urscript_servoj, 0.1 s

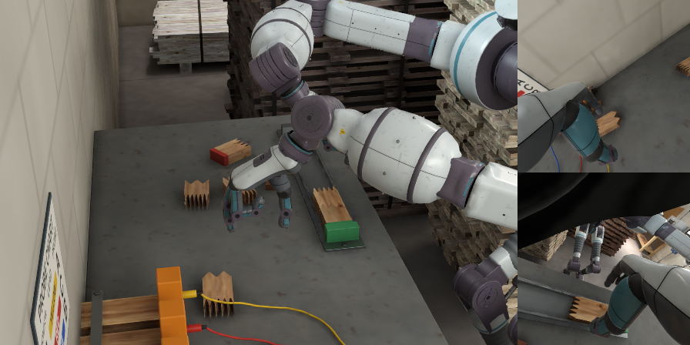R joints -39 130 83 106 136 -93 -92, 598 -170 140, 0 0 -100, -86 52 0, 53, tips 22 8 153, 22 107 155, 9 54 90. L joints 129 32 -80 92 70 -72 40, 871 18 155, -2 0 -100, -93 37 2, 53, tips 22 -8 153, 21 -107 154, 9 -55 93. Torso joints 264. Base. Camera 1465 1205 985, -40 -78 -48, -89 46 -2
servoj([-0.6855, 2.2695, 1.4515, 1.8490, 2.3781, -1.6221, -1.6027]) # right
rq_move(142) # right
set_thumb([0.022, 0.008, 0.153]) # right
set_index([0.022, 0.107, 0.155]) # right
set_middle([0.009, 0.054, 0.090]) # right
servoj([2.2487, 0.5619, -1.3925, 1.5981, 1.2184, -1.2642, 0.6931]) # left
rq_move(142) # left
set_thumb([0.022, -0.008, 0.153]) # left
set_index([0.021, -0.107, 0.154]) # left
set_middle([0.009, -0.055, 0.093]) # left
set_torso([0.264])
set_base([0.000, 0.000, 0.0000])

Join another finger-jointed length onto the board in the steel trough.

servoj([-0.6345, 2.2184, 1.4601, 1.8290, 2.4106, -1.5938, -1.4778]) # right
set_thumb([0.022, 0.007, 0.153]) # right
set_index([0.021, 0.108, 0.155]) # right
set_middle([0.009, 0.055, 0.093]) # right
servoj([2.2230, 0.5003, -1.4012, 1.4360, 1.2074, -1.1887, 0.5906]) # left
rq_move(141) # left
set_middle([0.009, -0.055, 0.092]) # left
set_torso([0.263])
set_base([0.000, 0.000, 0.0005])
